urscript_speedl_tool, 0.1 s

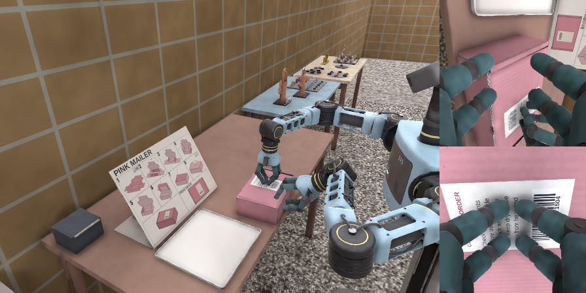R 181 693 1049, 0 100 1, 90 1 -43, 4, tips 18 -10 131, 19 10 131, -19 10 131, -19 -10 131. L 208 647 862, -67 67 33, -60 -75 29, 30, tips 19 23 131, 19 -24 131, -19 -23 131, -19 23 131. Base. Camera 789, -1 46 89, 100 2 0

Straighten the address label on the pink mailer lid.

speedl(in_tool([-0.003, 0.144, 0.013, 0.00, 0.00, 0.00]), a=5) # right
rq_move(246) # right
set_thumb([0.000, 0.000, 0.000]) # right
set_index([0.000, 0.000, 0.000]) # right
set_middle([0.000, 0.000, 0.000]) # right
set_ring([0.000, 0.000, 0.000]) # right
speedl(in_tool([0.126, 0.015, -0.011, 0.00, 0.00, 0.00]), a=5) # left
rq_move(186) # left
set_thumb([0.000, 0.000, 0.000]) # left
set_index([0.000, 0.000, 0.000]) # left
set_middle([0.000, 0.000, 0.000]) # left
set_ring([0.000, 0.000, 0.000]) # left
set_base([0.000, 0.000, 0.00])
